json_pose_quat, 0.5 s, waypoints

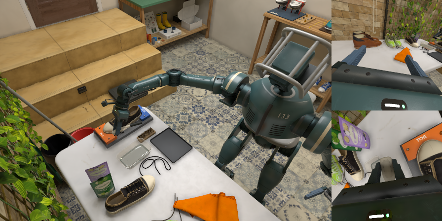R 575 -541 884, 51 12 -85, -28 -91 -30, 32. L 326 337 939, 88 -47 -7, -48 -87 -10, 110. Base. Camera 931 163 1759, -51 -50 -70, -69 72 -1
{"right": {"position": [0.575, -0.541, 0.884], "rotation": [0.112, -0.945, 0.177, -0.250], "gripper": 0.032}, "left": {"position": [0.326, 0.337, 0.939], "rotation": [0.132, 0.700, -0.214, 0.669], "gripper": 0.110}, "base": [0.000, 0.000, 0.000]}

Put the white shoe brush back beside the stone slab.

{"right": {"position": [0.633, -0.531, 0.819], "rotation": [0.011, -0.967, -0.042, -0.250], "gripper": 0.000}}
